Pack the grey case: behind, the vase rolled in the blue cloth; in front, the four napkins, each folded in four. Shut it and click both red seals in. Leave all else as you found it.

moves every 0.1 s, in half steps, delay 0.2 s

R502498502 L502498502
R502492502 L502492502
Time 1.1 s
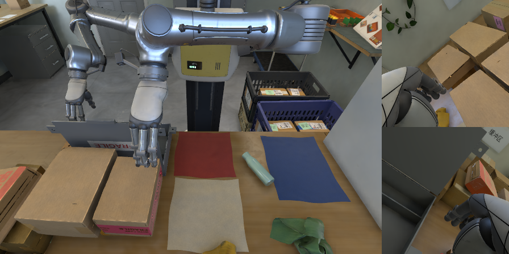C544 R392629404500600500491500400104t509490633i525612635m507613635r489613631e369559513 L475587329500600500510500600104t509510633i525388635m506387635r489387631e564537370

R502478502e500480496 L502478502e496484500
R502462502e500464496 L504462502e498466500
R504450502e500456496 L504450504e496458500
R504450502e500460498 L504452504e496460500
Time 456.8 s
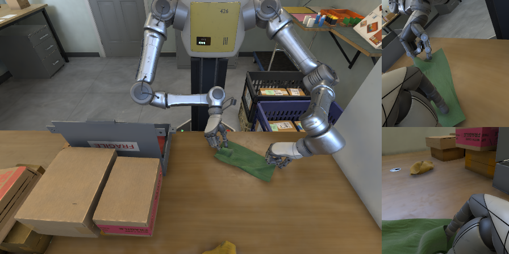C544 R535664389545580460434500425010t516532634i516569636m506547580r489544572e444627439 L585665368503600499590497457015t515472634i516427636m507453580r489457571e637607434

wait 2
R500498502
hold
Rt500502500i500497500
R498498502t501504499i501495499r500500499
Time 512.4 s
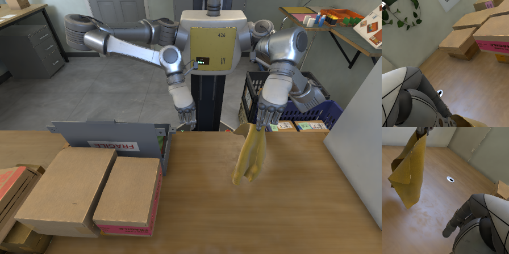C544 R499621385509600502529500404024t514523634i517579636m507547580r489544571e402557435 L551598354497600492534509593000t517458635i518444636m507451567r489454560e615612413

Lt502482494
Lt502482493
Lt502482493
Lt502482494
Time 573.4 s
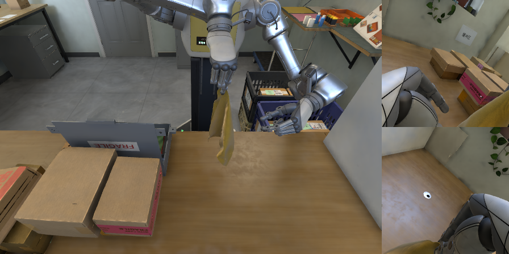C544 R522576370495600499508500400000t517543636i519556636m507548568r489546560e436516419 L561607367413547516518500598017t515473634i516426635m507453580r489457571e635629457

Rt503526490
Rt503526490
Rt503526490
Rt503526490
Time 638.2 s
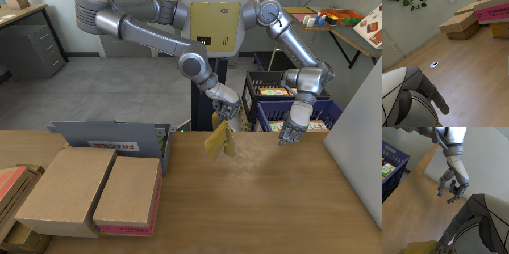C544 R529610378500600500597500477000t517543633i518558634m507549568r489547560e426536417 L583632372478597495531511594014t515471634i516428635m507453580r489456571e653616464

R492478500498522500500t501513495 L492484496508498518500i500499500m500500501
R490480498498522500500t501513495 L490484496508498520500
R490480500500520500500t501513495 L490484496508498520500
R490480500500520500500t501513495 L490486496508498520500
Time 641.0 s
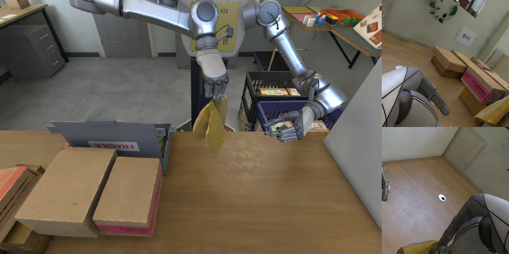C544 R519588374500600500522500402000t517543633i518558634m507549568r489547560e427524420 L565615368410540517518501598009t516467634i516432635m507453580r489456571e641628464

R494490500500522500500t501513495 L486494502504498514500t500501501i500498501r500500501
R494492500500520500500t501513495 L486494502502498514500
R494494500500516500500t501513495 L488494504502500514500
R496494502500512500500t501513495 L490494504502500510500
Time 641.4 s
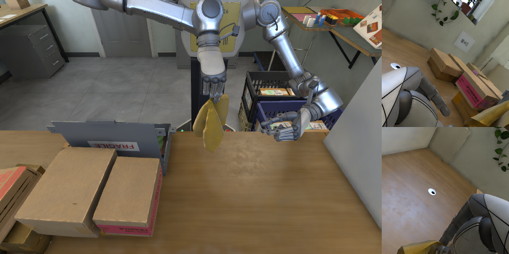C544 R518586373500600500506500400000t517543633i518558634m507549568r489547560e429521420 L562613368406530516517500599009t516467634i517431636m507453580r489456572e638631465

R496496502500508502500t501513495 L492496502502500506500r500500499
R498496502500504502500t501513495
R498498502t501513495
Rt501513495
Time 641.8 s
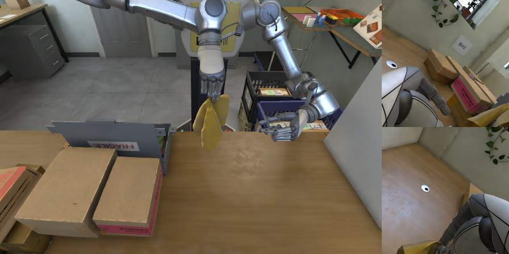C544 R518586373500600500499500400000t517543633i518558634m507549568r489547560e431521419 L561612368404524517517499599010t516468635i517431636m507453580r489456571e636633465

Rt501513495
Rt501513495
Rt501513495
Rt501513495
Rt501513495
Rt501513495
Rt501513495
Rt501513495
Rt501513495
Rt501513495
Rt501513495
Rt501513495
Rt501513495
Rt501513495
Rt501513495
Rt501513495
Rt501513495
Rt501513495
Rt501513495
Rt501513495
Rt501513495
Rt501513495
Rt501513495
Rt501513495
Rt501513495
Rt501513495
Rt501513495
Rt501513495
Rt501513495
Rt501513495
Rt501513495
Rt501513495
Rt501513495 L496498504
Rt501513495 L486498504500500502500
Rt501513495 L476500504500502504500
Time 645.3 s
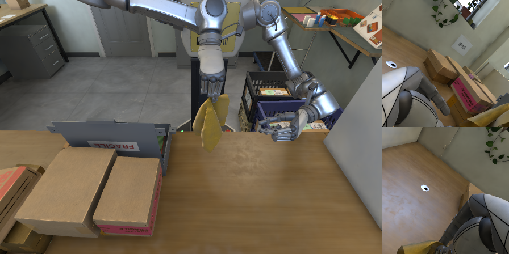C544 R518586373499600500500500400000t517543633i518558634m507549568r489547560e431521419 L561612368404524517517499599010t516468635i517431636m507453580r489456571e636633465

Rt501513495 L464500504500502506500
Rt501513495 L456500506502502508500t500499500i500501500
Rt501513495 L448500508502504510500
Rt501513495 L448500508502504510500
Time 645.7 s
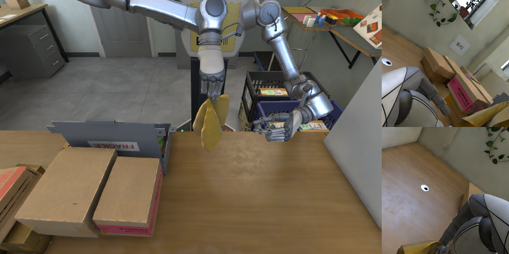C544 R518586373499600500500500400000t517543633i518558634m507549568r489547560e431521419 L554613369404520518518499598009t516468635i517431636m507453580r489456571e632635464

Rt501513495 L450502506502504510500
Rt501513495 L454502506502504510500
Rt501513495 L460502508502504510500
Rt501513495 L466500506500504508500
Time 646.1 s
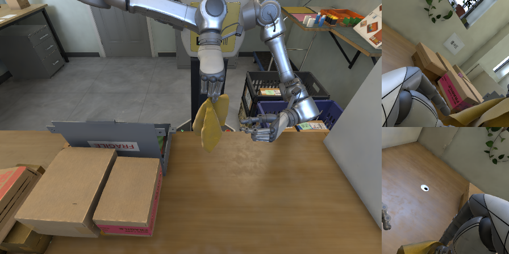C544 R518586373499600500500500400000t517543633i518558634m507549568r489547560e431521419 L543613370403512522522499598008t516467635i517432636m507453580r489456571e625638463

Rt501513495 L468500506
Rt501513495 L470500508
Rt501513495 L474500508
Rt501513495 L476500506
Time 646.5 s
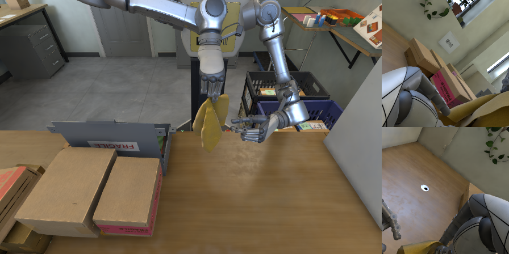C544 R518586373499600500500500400000t517543633i518558634m507549568r489547560e431521419 L536613372403509524524500597008t516467635i517432636m507453580r489456571e621640463

Rt501513495 L476500506
Rt501513495 L478500506
Rt501513495 L480500506
Rt501513495 L484500508
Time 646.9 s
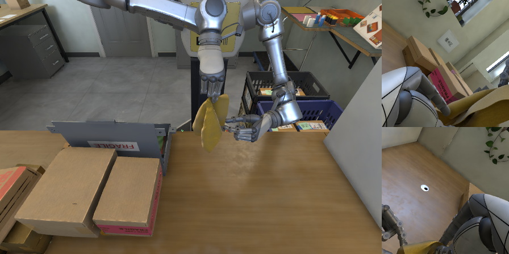C544 R517586373499600500500500400000t517543633i518558634m507549568r489547560e431521419 L531614373403509524524500597008t516467635i517432636m507453580r489456571e618641463

Rt501513495 L488500508
Rt501513495
Rt501513495 L496498504
Rt501513495
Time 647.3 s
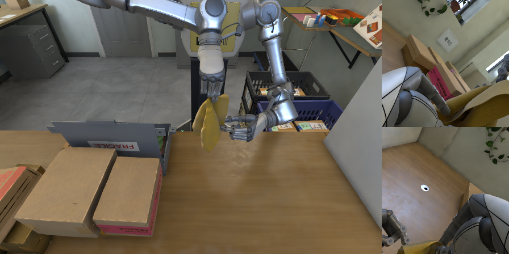C544 R517586373500600500500500400000t517543633i518558634m507549568r489547560e431521419 L529614373403509524524500597008t516467635i517432636m507453580r489456571e617642463

Rt501513495
Rt501513495
Rt501513495
Rt501513495
Rt501513495 L498498502t500499500i500502500
Rt501513495 L496498502t501493498i501507498
Rt501513495 Lt500498500i500502500
Rt501513495 L496498502t501497500i500503500
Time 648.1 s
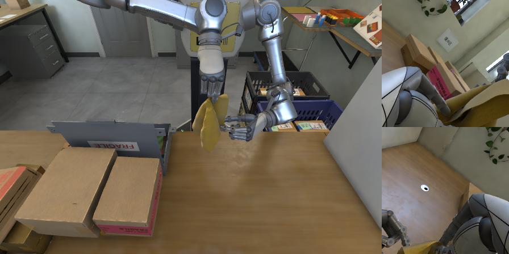C544 R517586373499600500500500400000t517543633i518558634m507549568r489547560e431521419 L528614374403509524524500597007t516466635i517433636m507453580r489456571e616642463

Rt501513495 L496496502t500498501i500503501
Rt501513495 Lt500496500i500505500
Rt501513495 Lt501495500i501506500
Rt501513495 Lt501495500i501506500
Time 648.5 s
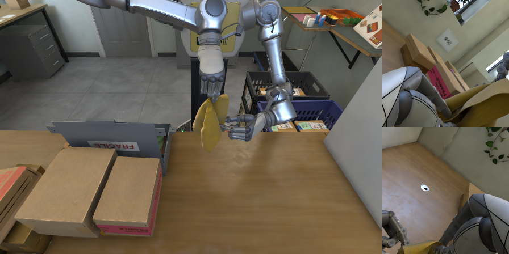C544 R517586373500600500500500400000t517543633i518558634m507549568r489547560e431521419 L528614374403509524524500597000t517462635i517438636m507453580r489456571e616642463

Rt501513495 Lt501496500i501506499
Rt501513495 Lt501495500i501506498
Rt501513495 Lt501494500
Rt501513495 Lt501493500
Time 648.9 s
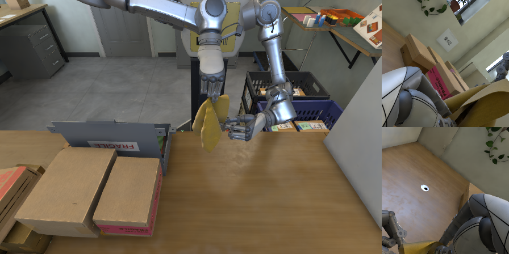C544 R517586373500600500500500400000t517543633i518558634m507549568r489547560e431521419 L528614374403509524524500597000t517458635i518443636m507453580r489456571e616642463

Rt501513495 Lt501494498i500504499
Rt501513495 L500498502t501488496i501511497m500500498r500500498
R500498502500500498500t501513495 L506498502500500496500t502483493i503517494m500500496r500500497
R500498502500500496500t501513495 L512494500498500492500t502481493i503517494r500500497
